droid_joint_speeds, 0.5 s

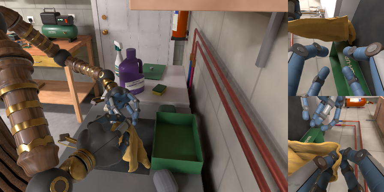R joints -20 90 134 70 131 106 87, 828 -33 218, 17 97 -19, 72 1 69, 0, tips 0 -6 182, 15 5 180, 4 13 182, -10 2 182. L joints 66 39 -92 96 80 -28 2, 793 113 116, 64 -70 -31, -67 -32 -67, 50, tips 0 35 179, 35 0 179, 0 -35 179, -35 0 179. Torso joints 434. Base. Camera 1006 -459 610, -21 82 -52, 97 25 0

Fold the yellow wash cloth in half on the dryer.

[-0.02, 0.04, -0.02, 0.07, -0.01, 0.03, 0.00, 1.00, 0.000, 0.000, 0.000, 0.000, 0.000, 0.000, 0.000, 0.000, 0.000, 0.000, 0.000, 0.000, 0.00, 0.00, 0.00, 0.00, 0.00, 0.00, 0.00, 0.74, 0.000, 0.000, 0.000, 0.000, 0.000, 0.000, 0.000, 0.000, 0.000, 0.000, 0.000, 0.000, -0.001, 0.000, 0.000, 0.000]
